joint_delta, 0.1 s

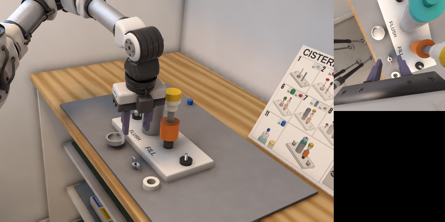R joints -51 109 83 136 76 92 13, 560 -71 114, 5 18 -98, 99 -14 2, 42. Torso joints 597. Base. Camera 161 -782 595, 50 73 -47, 84 -53 7

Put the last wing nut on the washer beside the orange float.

R557494567501529483430500 B500500500
